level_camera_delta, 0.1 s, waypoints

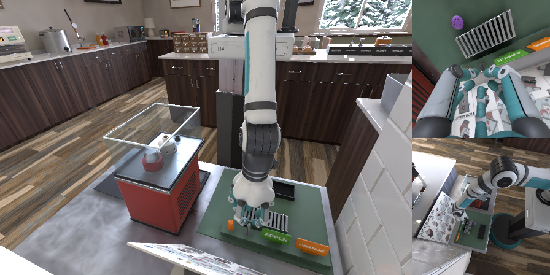R 99 463 340, 0 100 1, -15 1 -99, 28, tips 0 -22 146, 21 -7 147, 13 18 146, -13 17 146, -20 -6 146. Base. Camera 576, -2 53 85, 100 4 0

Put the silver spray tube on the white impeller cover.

R507511498499501500501t500500500i500500499m500501500r500500500l500500499 B500501500
